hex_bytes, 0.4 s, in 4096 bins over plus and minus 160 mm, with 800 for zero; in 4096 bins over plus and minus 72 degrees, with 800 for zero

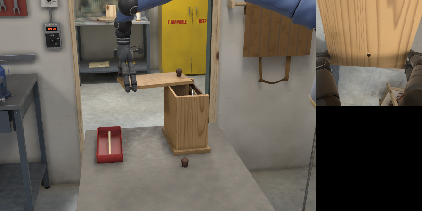R -150 531 1765, 1 100 -1, 29 -2 -96, 152, tips 0 -102 170, 15 98 173, -15 98 173. Base. Camera 797, 0 34 94, 100 1 0

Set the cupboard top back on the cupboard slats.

86EB2A7CA7BE7F2665000800800800800800800800800800800800800
